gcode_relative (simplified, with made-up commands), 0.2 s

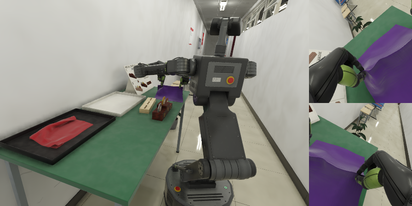R 489 103 881, 9 25 -96, 93 -36 0, 0, tips 15 40 124, 16 55 125, 6 44 67, -10 42 59, -22 41 54. L 550 266 880, 1 5 -100, -93 36 0, 0, tips 16 -40 123, 16 -55 124, 7 -45 62, -11 -43 56, -22 -42 51. Base. Camera -980 490 1235, 94 -10 -33, -9 -99 6

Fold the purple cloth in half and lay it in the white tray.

T1 G91 G1 X-1.7 Y-10.1 Z34.2 A-0.7 B0.0 C2.4 S0.0
T2 G91 G1 X-5.1 Y-9.0 Z34.4 A0.0 B-0.1 C2.7 S0.0
